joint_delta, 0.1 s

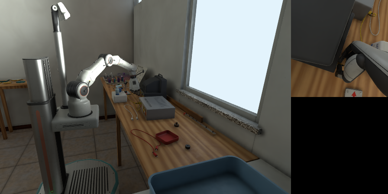R joints -49 53 58 -34 79 135, 607 545 839, 29 51 -81, -11 -82 -56, 0, tips 23 52 155, 26 78 157, 9 65 89, -14 61 79, -31 59 72. Torso joints 462. Base. Camera 241 -1221 1358, 23 93 -30, 97 -24 2

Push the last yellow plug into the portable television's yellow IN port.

R497495508501498504501t500499500i500501500m500500500r500500499l501500500 B500500500
